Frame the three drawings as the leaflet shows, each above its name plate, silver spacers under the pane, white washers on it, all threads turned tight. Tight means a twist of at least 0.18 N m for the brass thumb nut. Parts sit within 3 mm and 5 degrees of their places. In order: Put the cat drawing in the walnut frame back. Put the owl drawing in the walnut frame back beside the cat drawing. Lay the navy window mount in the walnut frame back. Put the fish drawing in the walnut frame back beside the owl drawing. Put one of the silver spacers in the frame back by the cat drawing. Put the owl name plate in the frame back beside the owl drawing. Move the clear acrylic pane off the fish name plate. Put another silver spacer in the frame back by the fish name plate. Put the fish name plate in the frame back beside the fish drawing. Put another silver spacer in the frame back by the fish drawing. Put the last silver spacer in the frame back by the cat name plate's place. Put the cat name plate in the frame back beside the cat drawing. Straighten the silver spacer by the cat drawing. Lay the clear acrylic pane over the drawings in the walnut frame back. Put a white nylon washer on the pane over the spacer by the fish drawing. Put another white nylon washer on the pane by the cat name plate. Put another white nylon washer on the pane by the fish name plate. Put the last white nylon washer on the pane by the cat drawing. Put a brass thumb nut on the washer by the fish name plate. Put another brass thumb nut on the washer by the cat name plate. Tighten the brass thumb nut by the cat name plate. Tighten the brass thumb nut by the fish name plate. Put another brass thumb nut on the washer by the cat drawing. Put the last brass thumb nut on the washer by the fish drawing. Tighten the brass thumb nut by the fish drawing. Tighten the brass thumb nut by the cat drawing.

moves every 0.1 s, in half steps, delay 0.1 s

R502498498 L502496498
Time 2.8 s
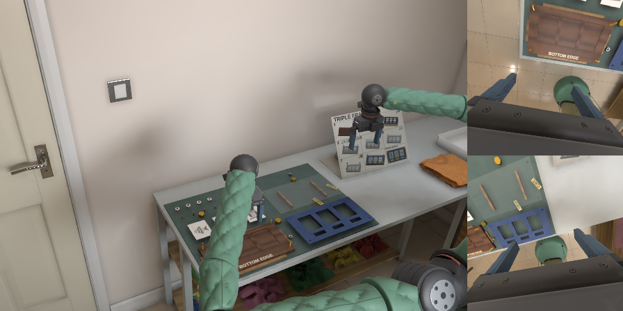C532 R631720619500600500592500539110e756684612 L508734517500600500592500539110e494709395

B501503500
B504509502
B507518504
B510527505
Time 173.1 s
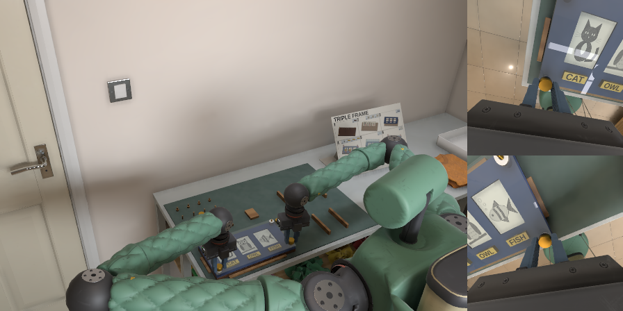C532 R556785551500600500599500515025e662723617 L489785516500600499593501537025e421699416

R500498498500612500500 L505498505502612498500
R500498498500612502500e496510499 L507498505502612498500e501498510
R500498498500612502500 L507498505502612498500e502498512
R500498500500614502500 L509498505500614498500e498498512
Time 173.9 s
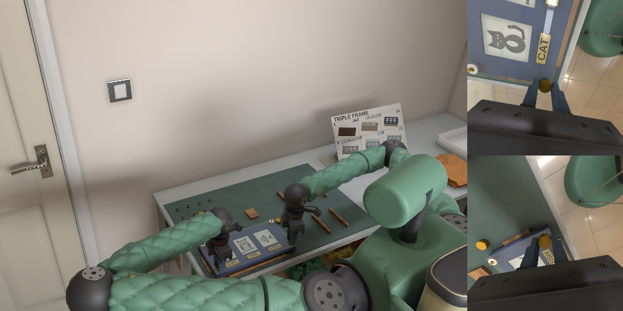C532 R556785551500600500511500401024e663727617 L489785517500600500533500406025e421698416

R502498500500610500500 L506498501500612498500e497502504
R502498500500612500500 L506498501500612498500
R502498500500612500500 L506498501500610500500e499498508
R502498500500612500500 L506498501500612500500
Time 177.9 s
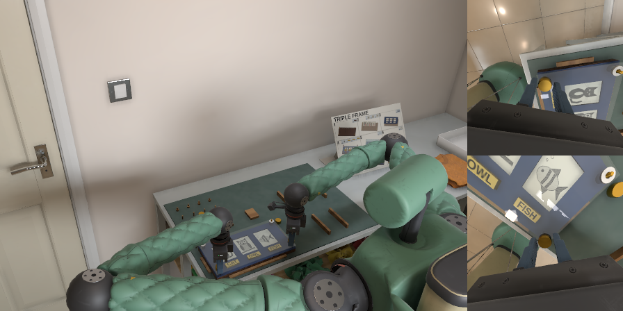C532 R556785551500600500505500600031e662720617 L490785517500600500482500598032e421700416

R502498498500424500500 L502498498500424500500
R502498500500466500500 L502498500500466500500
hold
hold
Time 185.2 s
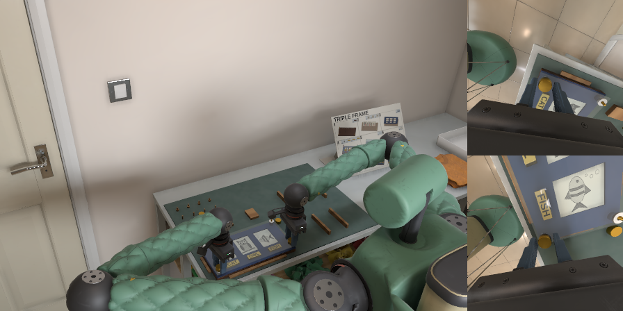C532 R556785551500600500462500593032e662718617 L490785517500600500442500581032e421701416

R502498498500586500500 L502498500500586500500
R502498498500608500500 L502498500500608500500e500496512
R502498498500612500500 L502498500500612500500
R502498498500612500500e498510500 L502498500502612500500e501498508
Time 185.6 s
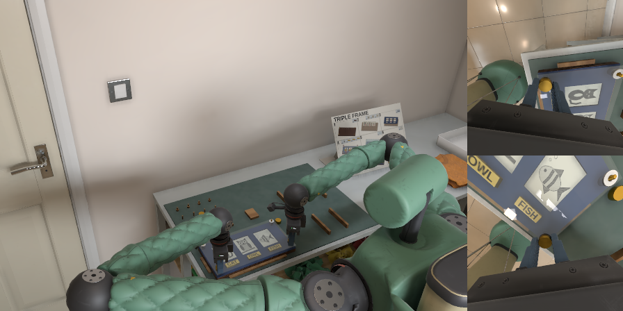C532 R556785551500600500521500598025e662720617 L490785517500600500498500600025e421700416

R502498498500612500490 L502498502502612500490
R502498498500614502500 L502498502502614500500e501496510
R502498498500614502500 L502498502502614500500
R502498498500612500500 L503498504502614500500
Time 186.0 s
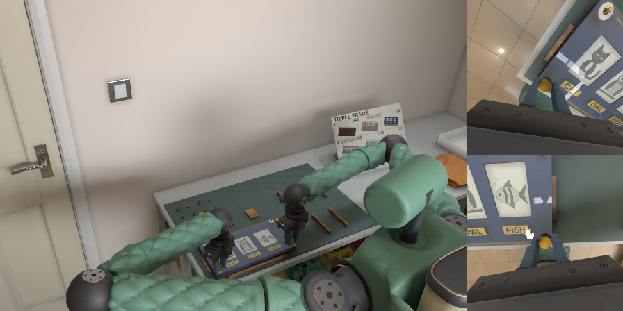C532 R556785551500600500585500552025e662722617 L489785517500600500571500570025e421700416

R501498496500610500500e496512499 L503498504502612500500e499498508
R501498496500612502500 L503498504502612500500
R501498496500612502500 L506498503500612498500e500496512
R500498498500612502500 L506498503500612498500
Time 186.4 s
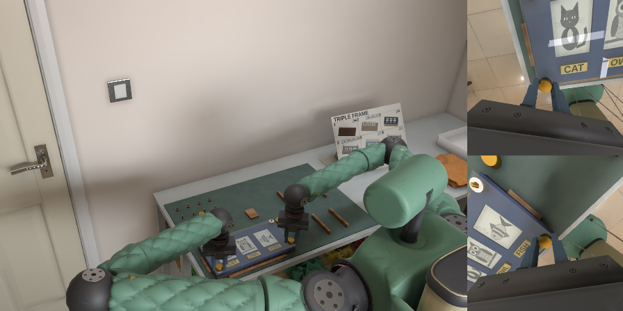C532 R556785551500600501597500475025e662724617 L489785517499600500600501499025e421699416

R500498498500614502500e498514500 L506498503500614498500e499498510
R500498498500614502500 L506498503502614498500
R500498498500612502500 L506498503502612498500e501498508
R500498498500614502500 L508498503500614498500
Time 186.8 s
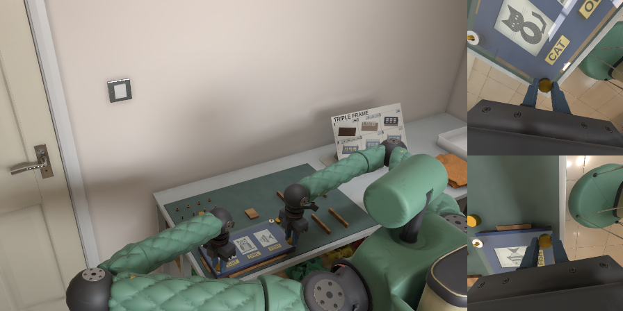C532 R556785551501600500549500413025e662726617 L489785517500600500568500426025e421699416

R500498498500612502500e498514500 L508498501500612498500e500498512
R500498498500614502500 L508498501500614498500e499498508
R500498498502612502500 L508498501500614498500e499498508
R500498498502612502500 L508498501500614498500e499500508
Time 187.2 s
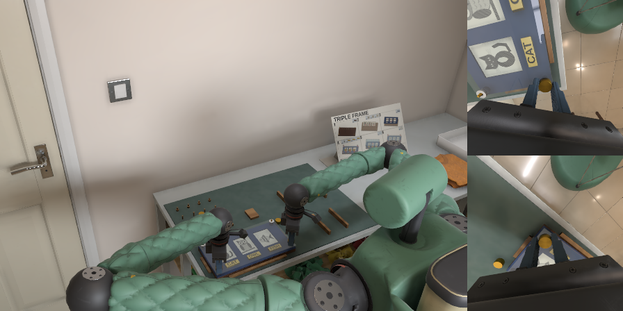C532 R556785551500600500471500404025e663728617 L489785517499600500495500400025e421698416

R500498498500612502500 L508498501500614498500e499500508
R500498500500614500500 L508498501500614498500e500500512
R500498500500612500500 L508498501500612498500e500500512
R500498500500614502500 L506498501500614498500e501500510
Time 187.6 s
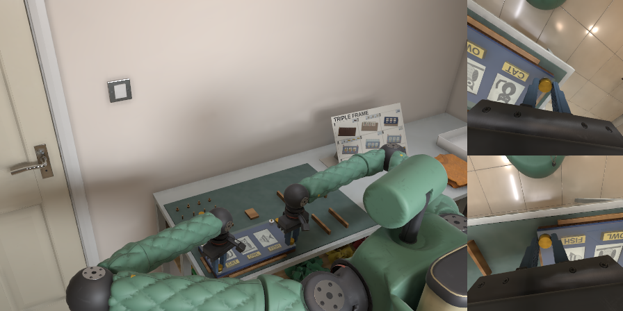C532 R556785551500600500411500454025e663731617 L489785517499600500424499435025e421698416

R500498500500612502500 L506498501500614498500
R500498500500610500500 L506498501500610498500e499500506
R500498500500612500500 L506498501500612498500
R502498500500592500500 L506498501500592498500
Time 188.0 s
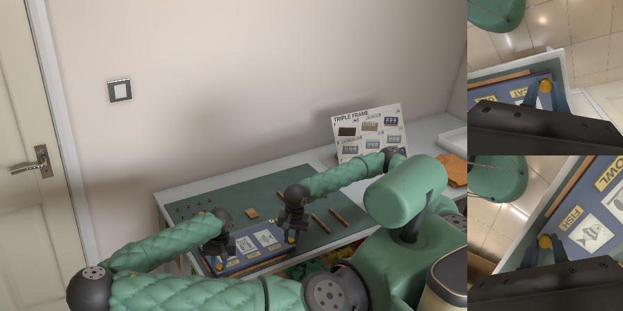C532 R556785551500600500405500533025e663735616 L489785517499600500400499510025e421698416

R502498500500550500500 L506498501500552498500
R502498500500494500510 L506498501500496498510e501496510
R502498500500438500507 L506498501500438498507e501496510
R502498500500400500500 L506498501500400498500
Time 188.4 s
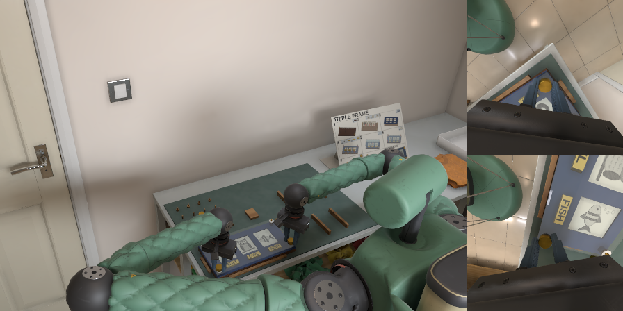C532 R556785551500600500415500552025e663737616 L489785517500600500405500532030e421698416

R502498500502384500500e498482502 L502498498500384500500e501504508
R502498498500382502500 L502498498500382500500
R502496498500384500500 L502496498500386500500e499500506
R502498498500382500500 L502496498500382500500
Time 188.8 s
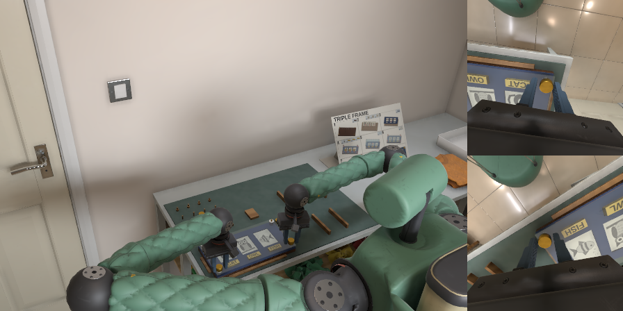C532 R556786551500600500404500474032e663733616 L490786517500600500412500453032e421698417

R500498498500384500500e496484501 L502496500500386500500e499498506
R502498498500382500500 L502498500500384500500
R502496500500384500500 L502496500500384502500e499498510
R502498498500386500500 L504498499500386502500
